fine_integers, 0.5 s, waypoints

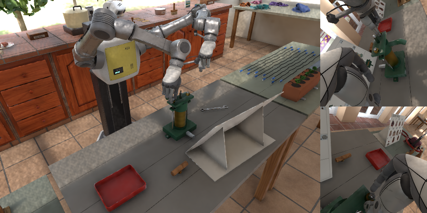R 658 -62 221, 0 1 -100, 34 -94 -1, 11, tips 15 31 135, 16 70 136, 7 47 80, -11 43 71. L 603 203 264, 0 -1 -100, -49 87 -1, 14, tips 16 -30 122, 18 -72 124, 7 -47 80, -11 -44 71. Base. Camera 1269 -652 765, -63 53 -57, 65 76 -3
65802,-6235,22111,-30799,-5464,-27,1111,1536,3135,13451,1648,6988,13563,670,4743,7967,-1064,4321,7090,60347,20317,26424,-7897,30398,-89,1366,1622,-2968,12241,1752,-7228,12391,711,-4679,8002,-1066,-4361,7083,0,0,0

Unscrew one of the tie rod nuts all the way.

65671,-6119,22175,-31316,3348,-24,1127,1578,3093,13452,1587,6909,13551,644,4790,7937,-1066,4321,7100,60326,20301,26442,-7895,30395,-89,1394,1644,-3017,12243,1728,-7210,12380,709,-4694,7944,-1067,-4365,7050,-16,7,0
